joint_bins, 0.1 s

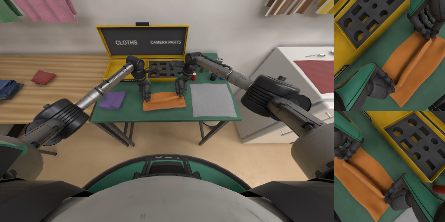R joints 64 17 -74 51 77 -75 14, 515 -76 31, -62 -1 -79, 73 35 -58, 0, tips 14 39 124, 20 50 125, 5 49 125, -13 47 122, -28 49 109. L joints 48 22 -52 70 50 -89 28, 481 113 30, -61 0 -79, -78 12 61, 0, tips 14 -35 126, 21 -47 125, 2 -46 125, -13 -47 122, -27 -49 109. Torso joints 328. Base. Head 0 57. Camera 90 0 567, 50 0 -87, 0 -100 0

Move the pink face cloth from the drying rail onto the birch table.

129 127 128 125 128 128 127 0 128 128 128 128 128 128 128 128 128 128 128 128 128 128 128 129 127 128 126 128 128 127 0 128 128 128 128 128 128 128 128 128 128 128 128 128 128 128 128 128 128 128 128 128
